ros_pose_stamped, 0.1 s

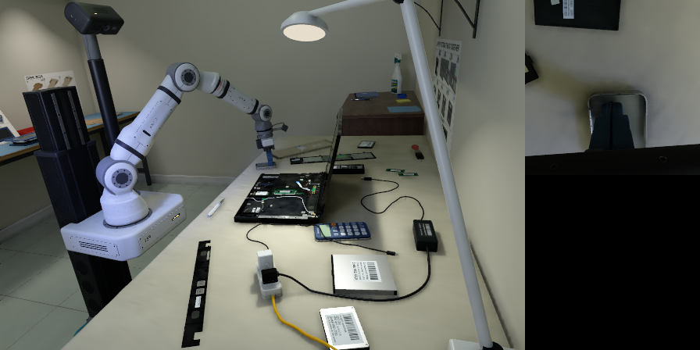R 389 536 16, 8 5 -100, 50 -86 0, 1. Base. Camera 962 -798 505, -39 85 -35, 92 39 -9
pose: {position: {x: 0.3888, y: 0.5358, z: 0.0159}, orientation: {x: -0.965, y: -0.260, z: -0.043, w: 0.012}}
gripper: {position: 0.0006}
base: {forward: 0.0000, left: 0.0000, turn_left: 0.000}

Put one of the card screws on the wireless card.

pose: {position: {x: 0.3889, y: 0.5359, z: 0.0166}, orientation: {x: -0.965, y: -0.260, z: -0.042, w: 0.012}}
gripper: {position: 0.0011}
base: {forward: 0.0001, left: 0.0000, turn_left: 0.000}
